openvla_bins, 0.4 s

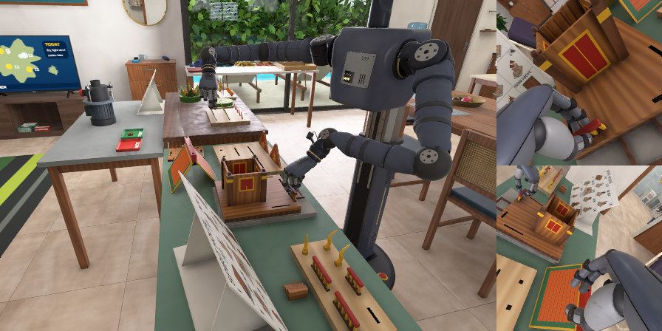R -153 -262 1268, -1 90 44, 8 44 -90, 23, tips 15 28 124, 24 65 125, 6 65 125, -10 40 66, -22 39 59. L 161 85 1056, -3 90 43, 97 -8 24, 6, tips 16 -35 125, 24 -56 125, 7 -56 126, -10 -43 56, -22 -42 51. Base. Camera 632, 1 -90 -44

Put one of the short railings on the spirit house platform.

128 128 128 128 128 128 60 128 128 128 128 128 128 128 128 128 128 128 128 128 128 128 128 128 128 128 128 128 46 127 136 129 128 120 129 128 121 129 128 129 130 128 129 130 128 128 128
